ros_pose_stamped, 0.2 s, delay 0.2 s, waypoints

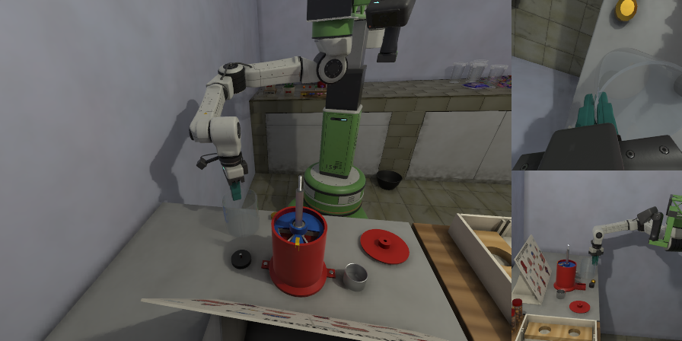R 817 -154 87, 0 0 -100, 68 73 0, 7. Base. Camera 1300 225 536, -73 -45 -51, -48 87 -7
pose: {position: {x: 0.8174, y: -0.1536, z: 0.0869}, orientation: {x: -0.366, y: -0.930, z: 0.001, w: 0.002}}
gripper: {position: 0.0072}
base: {forward: 0.0000, left: 0.0000, turn_left: 0.000}

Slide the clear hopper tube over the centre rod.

pose: {position: {x: 0.8178, y: -0.1527, z: 0.0955}, orientation: {x: -0.366, y: -0.931, z: 0.001, w: 0.001}}
gripper: {position: 0.0001}
base: {forward: 0.0000, left: 0.0002, turn_left: 0.000}
